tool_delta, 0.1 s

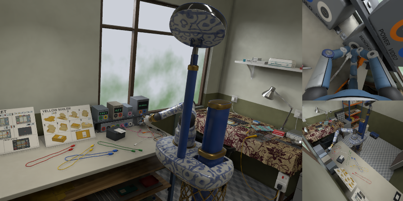R -29 775 2043, -59 50 63, 59 -27 76, 5, tips 0 -15 146, 3 1 141, -9 9 145. Base. Camera 818, 2 26 97, 100 -9 0

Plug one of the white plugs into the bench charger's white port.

R500500501500500500495t500515493i493496496m514488491 B500500500
